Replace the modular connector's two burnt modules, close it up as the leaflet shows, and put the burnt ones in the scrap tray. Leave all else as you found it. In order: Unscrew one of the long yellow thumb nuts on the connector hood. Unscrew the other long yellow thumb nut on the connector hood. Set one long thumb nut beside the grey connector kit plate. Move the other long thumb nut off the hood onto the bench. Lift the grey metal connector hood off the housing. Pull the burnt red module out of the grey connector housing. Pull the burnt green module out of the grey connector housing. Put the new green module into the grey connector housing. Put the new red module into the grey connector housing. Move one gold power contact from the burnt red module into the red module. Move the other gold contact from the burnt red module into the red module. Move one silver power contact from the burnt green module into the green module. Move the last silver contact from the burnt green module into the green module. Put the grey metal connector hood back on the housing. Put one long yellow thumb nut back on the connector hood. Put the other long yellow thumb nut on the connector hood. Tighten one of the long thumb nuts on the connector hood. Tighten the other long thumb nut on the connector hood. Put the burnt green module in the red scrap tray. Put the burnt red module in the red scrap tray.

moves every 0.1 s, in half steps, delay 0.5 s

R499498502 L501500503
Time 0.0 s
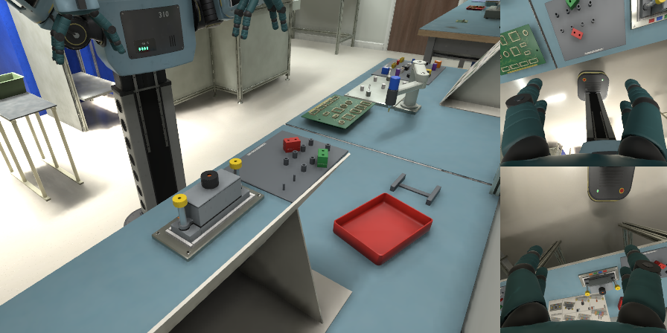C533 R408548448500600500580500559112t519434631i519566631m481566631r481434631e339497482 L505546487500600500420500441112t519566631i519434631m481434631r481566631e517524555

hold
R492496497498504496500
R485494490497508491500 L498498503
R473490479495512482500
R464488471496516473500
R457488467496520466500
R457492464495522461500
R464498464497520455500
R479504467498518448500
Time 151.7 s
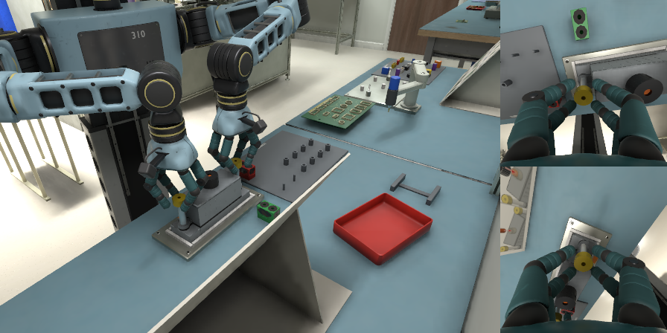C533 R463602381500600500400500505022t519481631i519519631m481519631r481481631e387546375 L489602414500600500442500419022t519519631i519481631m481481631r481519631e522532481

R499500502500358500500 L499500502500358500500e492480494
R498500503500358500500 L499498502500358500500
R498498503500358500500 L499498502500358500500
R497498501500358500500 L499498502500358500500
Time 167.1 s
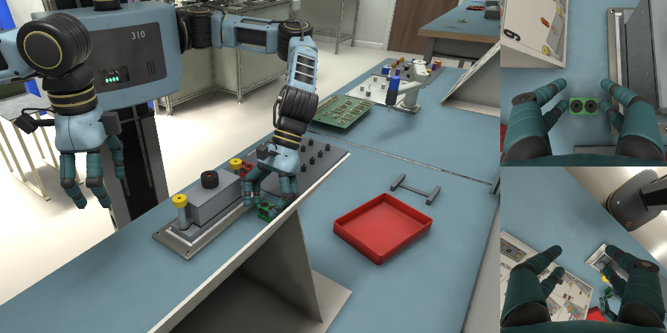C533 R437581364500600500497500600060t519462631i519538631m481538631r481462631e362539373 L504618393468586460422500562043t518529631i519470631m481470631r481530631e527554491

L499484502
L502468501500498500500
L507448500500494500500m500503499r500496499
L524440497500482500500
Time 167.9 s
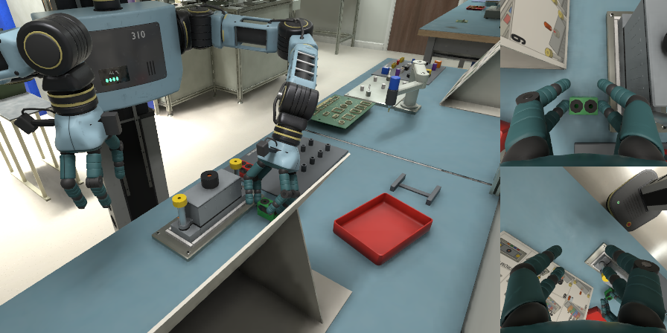C533 R437581364500600500497500600060t519462631i519538631m481538631r481462631e362539373 L505611393469586459420500560037t519527631i519473631m481471632r481529631e528552491

L646496473501402498500
L642498475499402497500r500495499
L630500479498410499500m500506499r500494499
L605504484499426497500
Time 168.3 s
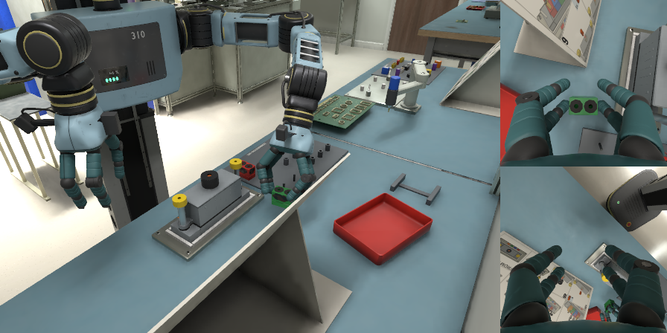C533 R437581364500600500497500600060t519462631i519538631m481538631r481462631e362539373 L521605390485586451404499528038t519527631i519473631m481471631r481528631e528548493

L573512488499448497500
L542514495499468497500m500507498
L518508498r500493499
L506502502
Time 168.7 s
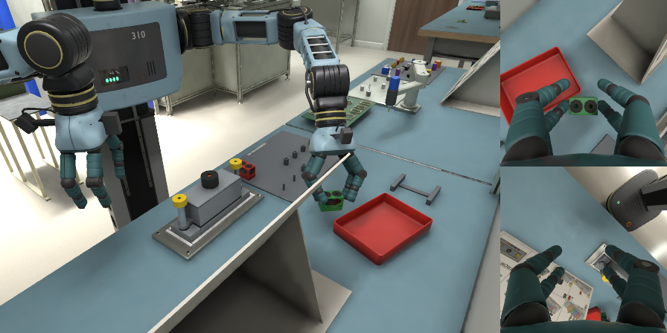C533 R437581364500600500497500600060t519462631i519538631m481538631r481462631e362539373 L544606386510586451403499477038t519527631i519473631m481471631r481528631e527546488

Lm500507499
hold
Lm500508499r500492499
L499504502
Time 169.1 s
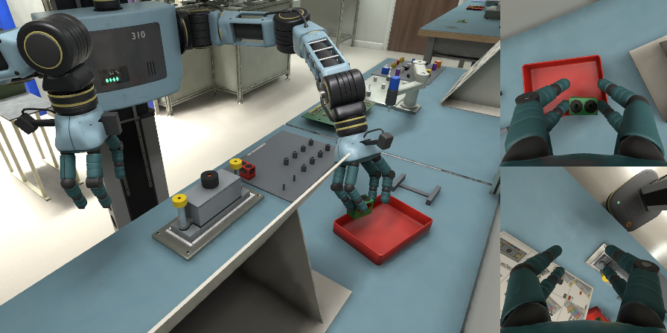C533 R437581364500600500497500600060t519462631i519538631m481538631r481462631e362539373 L555608384522586455411499454038t519527631i519473631m481472631r481528631e525547483

L499514502503500499500
L498524503504500501500r500491499
L498532503
L498530503m500509498r500491498
L501528503r500491498
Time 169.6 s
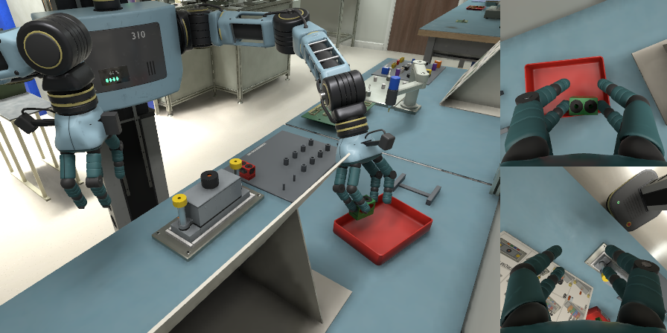C533 R437581364500600500497500600060t519462631i519538631m481538631r481462631e362539373 L555608384523586455411499454038t519527631i519473631m481472631r481528631e525547483

L499520502
L499514502
Lt500512500i500488500m500497500r500504499
L498504503m500494500r500506499
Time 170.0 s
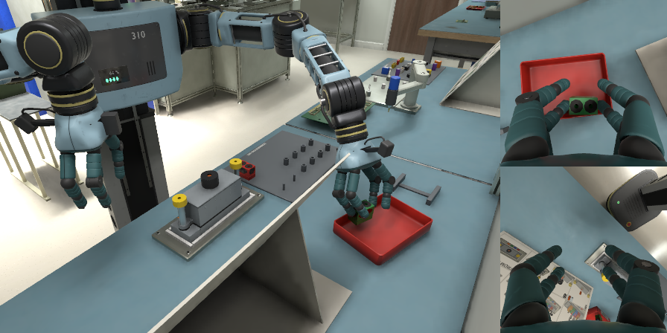C533 R437581364500600500497500600060t519462631i519538631m481538631r481462631e362539373 L555613384522587457411500454038t519527631i519473631m481472631r481528632e524549481

L498500503m500493500r500507499
Lm500492500r500507500
Lm500494500r500506500
hold
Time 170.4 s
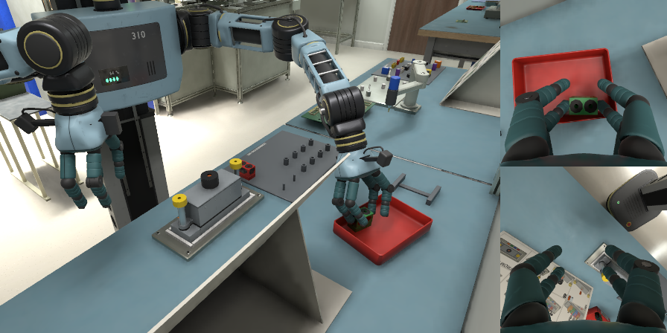C533 R437581364500600500497500600060t519462631i519538631m481538631r481462631e362539373 L555616384523587457411500454039t519527631i519473631m481472631r481528632e524551480

L499492502
L499482502
L495472504t500497500i500505500m500504500r500495500
L493464507500502500500t500490499i500516498m500516498r500484498
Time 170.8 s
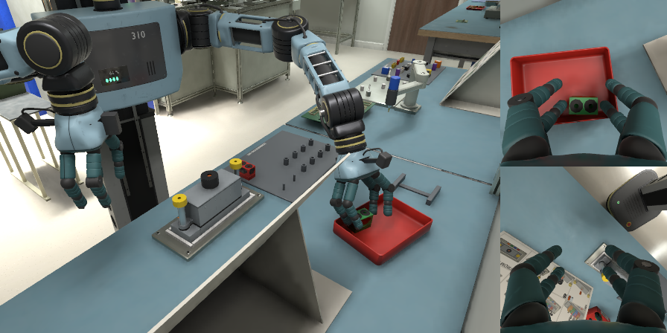C533 R437581364500600500497500600060t519462631i519538631m481538631r481462631e362539373 L555617384523587457411500454061t518539631i519462631m481463631r481536631e524551480

L479468517500510500500t500496500i500507500m500507500r500493500
L461480534500522500500t500501500i500497500m500497500r500503500
L433490554500538500500i500493501e525482567
L408496576498552499500
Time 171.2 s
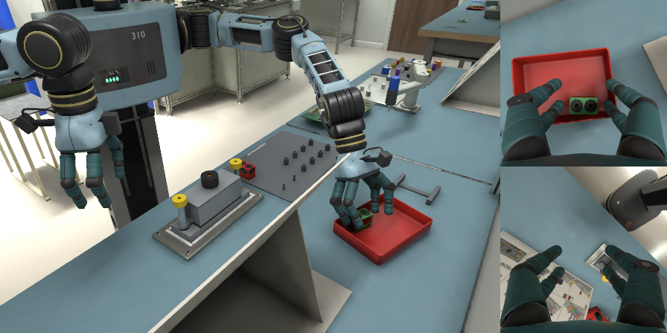C533 R437581364500600500497500600060t519462631i519538631m481538631r481462631e362539373 L555614384523587457411500454060t518538631i519462631m481462631r481538631e524550481

L388498591499562502500
L378500599499566502500
L376500600501568503500i500499500
L374500601501570503500
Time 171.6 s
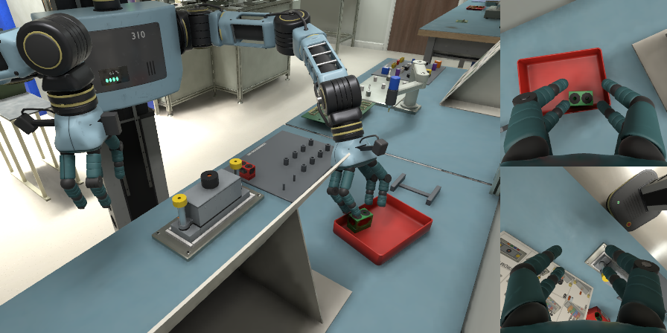C533 R437581364500600500497500600060t519462631i519538631m481538631r481462631e362539373 L550610387519587455408500461051t519534631i519468631m481468631r481532631e527546489

L374500601501570503500
L374500601501570503500e494506573
L380500600501568503500e490504561
L387500593501564503500
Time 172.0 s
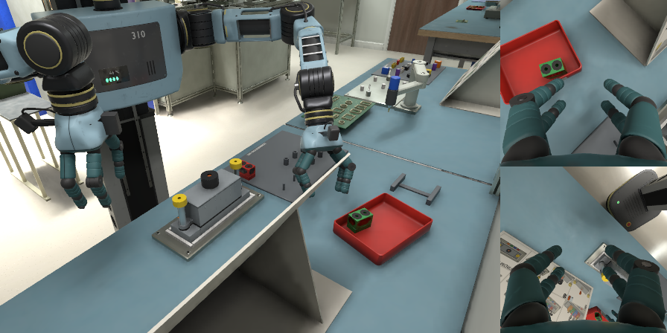C533 R437581364500600500497500600060t519462631i519538631m481538631r481462631e362539373 L528610405500586449400501502055t518536631i519464631m481464631r481536631e531546508

L408500576501552503500
L434500555501538503500
L461500534502524501500
L480500515
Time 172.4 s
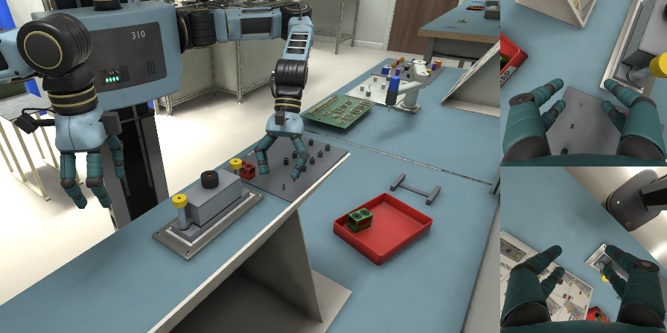C533 R437581364500600500497500600060t519462631i519538631m481538631r481462631e362539373 L508610421482586453408502538056t518536631i519464631m481464631r481536631e530547522

L491500506
hold
hold
L497510501
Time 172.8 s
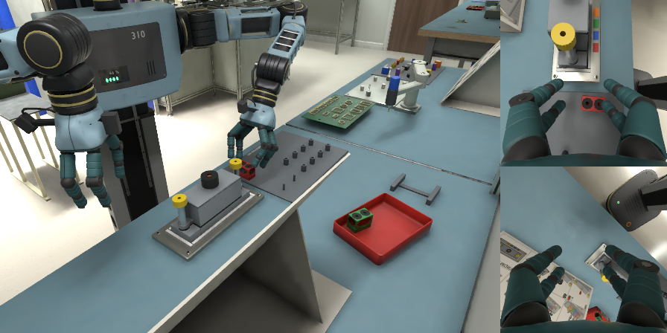C533 R437581364500600500497500600060t519462631i519538631m481538631r481462631e362539373 L493610433468586460423501564056t518536631i519464631m481464631r481536631e529548529

L497520501501500503500
L497526501
L499524502t500495500i500505500m500505500r500495500
L499520502
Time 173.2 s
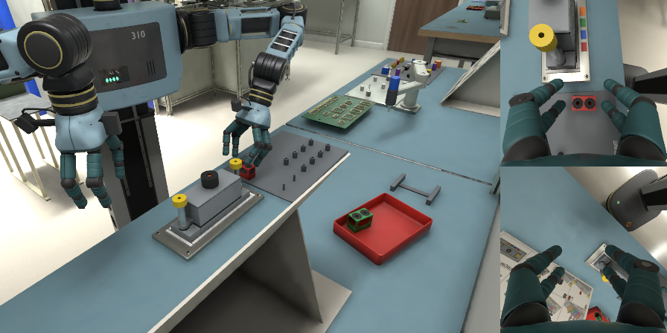C533 R437581364500600500497500600060t519462631i519538631m481538631r481462631e362539373 L492610434467586461425501566056t518536631i519464631m481464631r481536631e529548529

L499514502t500495500i500505500m500505500r500495500
Lt500495500i500505500m500505500r500495500
Lt500496500i500505500m500505500r500495500
Li500505499m500505499r500495499
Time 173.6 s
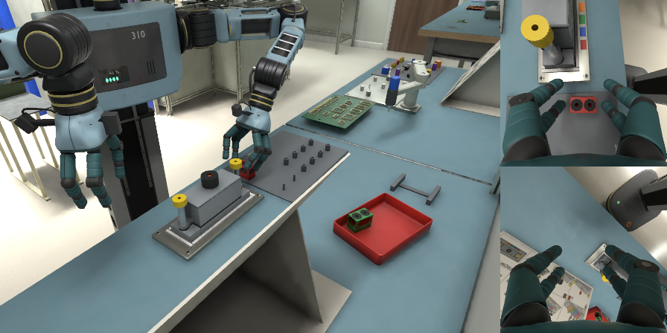C533 R437581364500600500497500600060t519462631i519538631m481538631r481462631e362539373 L491614434466586462425499566054t518535631i519465631m481465631r481535631e529549528

Lt500491498i500515497m500515497r500485497
Lt500484495i500524492m500526492r500475492
L499496502t500501501i500498501m500501501r500499501
L499486502m500501500
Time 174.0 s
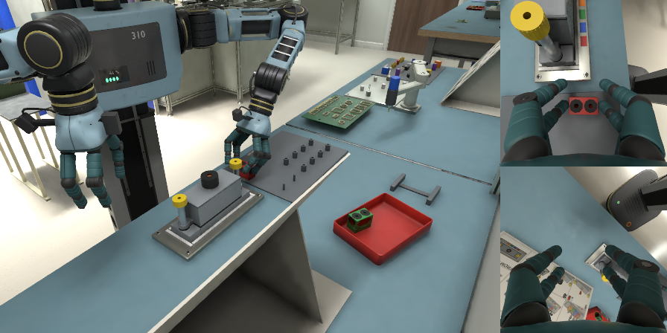C533 R437581364500600500497500600060t519462631i519538631m481538631r481462631e362539373 L491616434466586462425499566040t519528631i519472631m481471631r481529631e529550527

L499472502
L499446502i500493501r500497499
L501426498500496500500m500503499r500496499
L521424487500484500500
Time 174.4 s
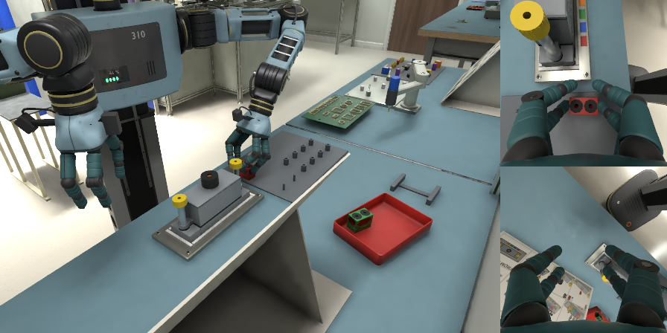C533 R437581364500600500497500600060t519462631i519538631m481538631r481462631e362539373 L491616434466586462425499566015t519518629i519487627m481472631r481528631e529550527

L543436471500468500500
L579460450500446500500m500504499r500496499e503478485
L608480433500426500500r500495499e507482468
L630492421501410498500m500505499e510484453
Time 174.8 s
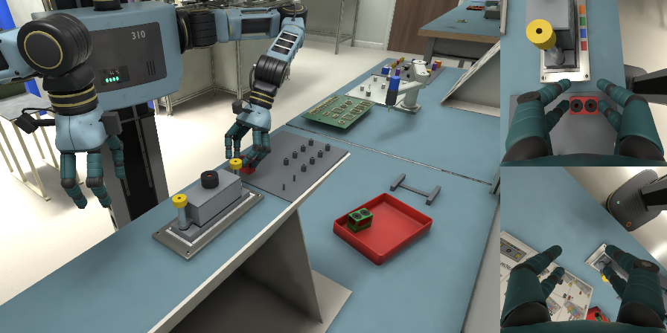C533 R437581364500600500497500600060t519462631i519538631m481538631r481462631e362539373 L492606434467586461424500565037t518526632i519473631m481471631r481529631e528548529

L640496416501404498500e510486435
L644498414499400497500r500495499e508484426
L646498415498400496500m500506499r500494499e505484407
L645498417498400496500m500506499
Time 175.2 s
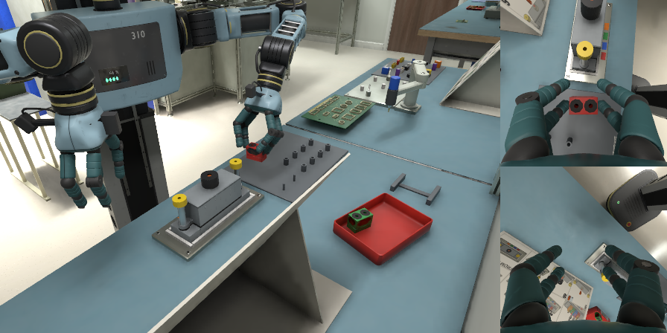C533 R437581364500600500497500600060t519462631i519538631m481538631r481462631e362539373 L504600426478586454409499541037t518526632i519473631m481471631r481528631e529545527

L644496418498400496500m500506499
L640498420498400496500m500507499r500494499
L635504424499404494500m500507499r500493499
L612522438499420494500m500507500
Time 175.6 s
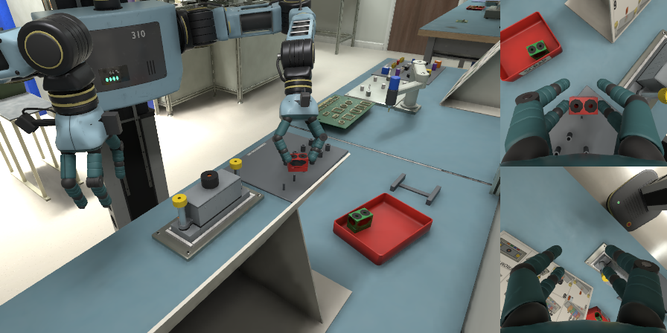C533 R437581364500600500497500600060t519462631i519538631m481538631r481462631e362539373 L531600411507587451402499482037t518526632i519473631m481472631r481528631e530542514

L584538453499438494500
L549542473499462494500m500508499
L524536490r500492499
L507522497499494497500
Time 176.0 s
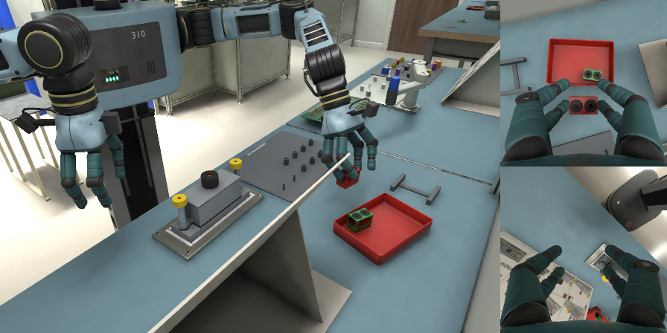C533 R437581364500600500497500600060t519462631i519538631m481538631r481462631e362539373 L560600395536587467434499425037t518526632i519473631m481472631r481528631e528542492

L501512503
Lm500509498
hold
Lr500491498
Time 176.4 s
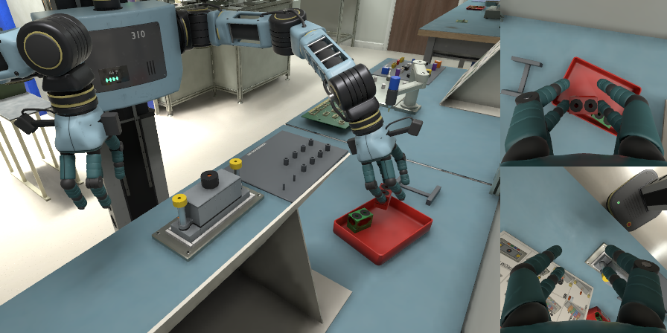C533 R437581364500600500497500600060t519462631i519538631m481538631r481462631e362539373 L569606390544587476452500412037t518526632i519473631m481472632r481528631e521547476

hold
L498506503
L499516504501498498500m500509497
L499528504m500510497
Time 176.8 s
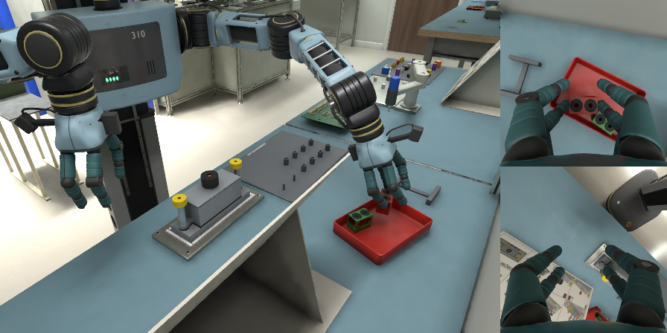C533 R437581364500600500497500600060t519462631i519538631m481538631r481462631e362539373 L570608390544586476453500412037t518526632i519473631m481472632r481528632e521548475

L499532502r500490497
L499528502
L499522502
L498516503
L498510503t500506499i500495500m500505498r500495498
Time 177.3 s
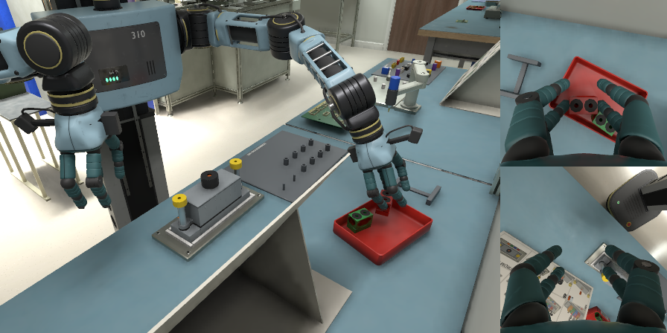C533 R437581364500600500497500600060t519462631i519538631m481538631r481462631e362539373 L570610390545586477453501412037t518526632i519473631m481472631r481528632e520549475

L498504503t500513499i500488500m500496499r500503499
Lm500494499r500505499
Lt500507500m500493500r500507500
Lm500493500r500508500
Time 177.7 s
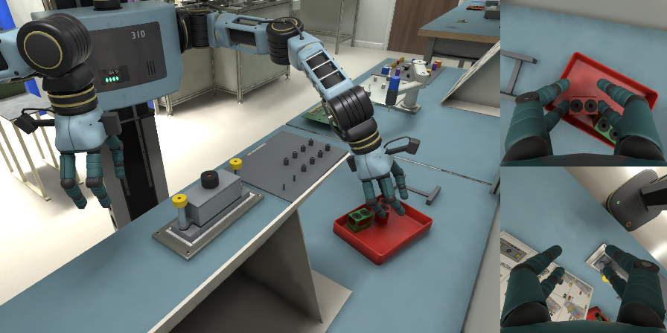C533 R437581364500600500497500600060t519462631i519538631m481538631r481462631e362539373 L570615390545586477453501412037t518526632i519473631m481472631r481528631e520551474

Lm500494501r500506501
Lr500504501
hold
hold
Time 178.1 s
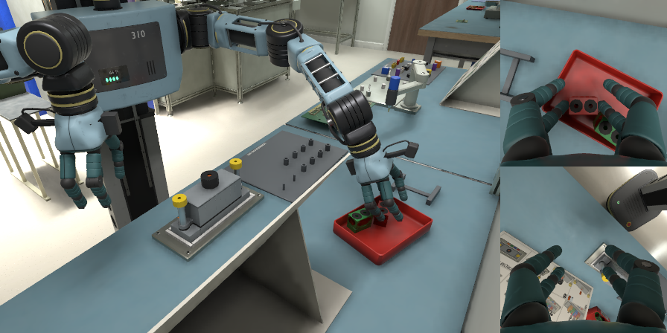C533 R437581364500600500497500600060t519462631i519538631m481538631r481462631e362539373 L570616390545586477453501412059t519538631i519463631m481468630r481531630e520552474

L498486503
L498472503
L498444503
L496420502t500506500i500494500m500494500r500506500
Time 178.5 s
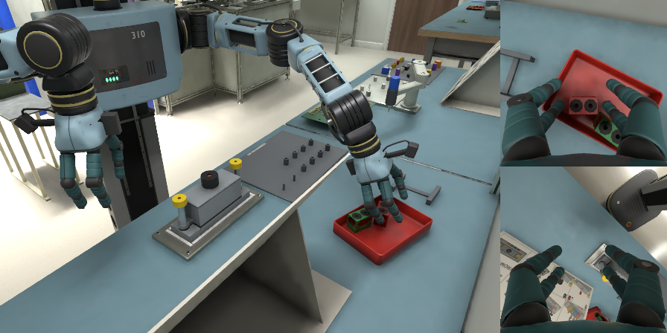C533 R437581364500600500497500600060t519462631i519538631m481538631r481462631e362539373 L570616390545586477453501412062t518539631i519461631m481462631r481539631e520552474

L495402504t500517500i500482500m500482500r500518500
L491400511502500504500t500525500i500474500m500474500r500526500
L476418529505500511500
L456440552509500518500r500512499e516458537
L437466576514500526500
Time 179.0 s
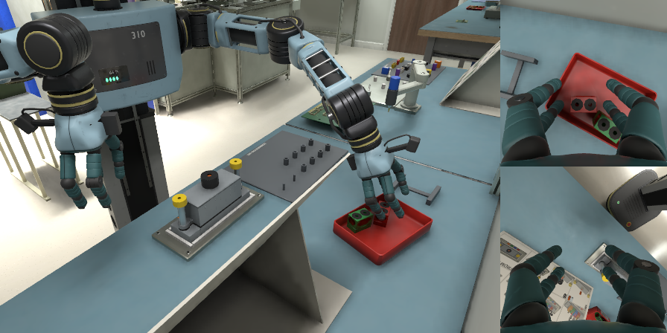C533 R437581364500600500497500600060t519462631i519538631m481538631r481462631e362539373 L570610390545586477453501412062t518540631i519461631m481461631r481539631e521548475

L427484588517500533500t500501500
L436496578516500530500
L453500555512500522500
L474500531508500513500
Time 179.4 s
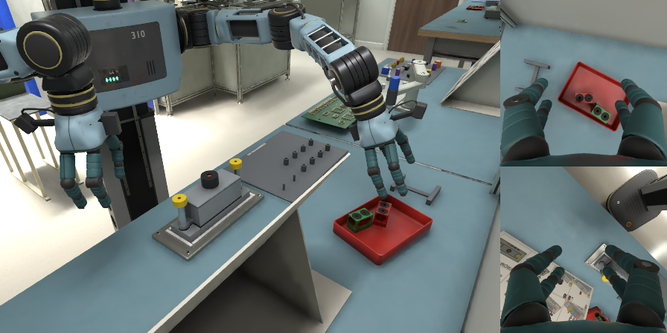C533 R437581364500600500497500600060t519462631i519538631m481538631r481462631e362539373 L567594393542588478453500412112t518565631i519437631m481437632r481563632e523540480

hold
L495500504
hold
hold
